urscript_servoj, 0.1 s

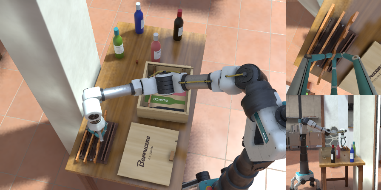R joints 54 29 -33 52 -138 94 26, 673 -303 73, 1 -1 -100, -93 36 -2, 1, tips 0 -9 198, 4 5 198, -2 5 199. Torso joints 476. Base. Camera 541 427 1611, -7 -52 -85, -98 18 -3
servoj([0.9347, 0.5026, -0.5835, 0.9152, -2.4046, 1.6426, 0.4609])
rq_move(253)
set_thumb([0.000, -0.009, 0.198])
set_index([0.004, 0.005, 0.198])
set_middle([-0.002, 0.005, 0.199])
set_torso([0.476])
set_base([0.000, 0.000, 0.0000])

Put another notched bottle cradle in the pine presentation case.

servoj([0.8552, 0.6240, -0.6062, 1.1961, -2.3690, 1.6979, 0.3978])
rq_move(149)
set_thumb([0.000, 0.030, 0.178])
set_index([-0.041, -0.024, 0.164])
set_middle([0.043, -0.025, 0.163])
set_base([0.000, 0.000, 0.0002])
